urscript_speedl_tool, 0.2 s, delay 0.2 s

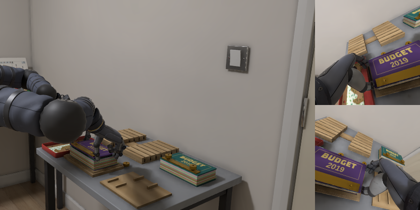R -157 418 1070, -10 98 16, 85 0 53, 50, tips 14 14 125, 24 79 125, 6 79 125, -10 40 66, -21 39 60. L -290 420 1227, 15 98 -14, -66 0 -75, 50, tips 14 -14 124, 24 -79 126, 6 -79 125, -10 -40 66, -21 -39 60. Base. Camera 482, 1 21 98, 100 -4 0

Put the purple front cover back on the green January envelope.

speedl(in_tool([0.000, 0.000, 0.000, 0.00, 0.00, 0.00]), a=5) # right
rq_move(119) # right
set_thumb([0.000, 0.000, 0.000]) # right
set_index([0.000, 0.000, 0.000]) # right
set_middle([0.000, 0.000, 0.000]) # right
set_ring([0.000, 0.000, 0.000]) # right
set_little([0.000, 0.000, 0.000]) # right
speedl(in_tool([0.001, 0.001, 0.001, 0.00, 0.00, 0.00]), a=5) # left
rq_move(115) # left
set_thumb([0.000, 0.000, 0.000]) # left
set_index([0.000, 0.000, 0.000]) # left
set_middle([0.000, 0.000, 0.000]) # left
set_ring([0.000, 0.000, 0.000]) # left
set_little([0.000, 0.000, 0.000]) # left
set_base([0.000, 0.000, 0.00])
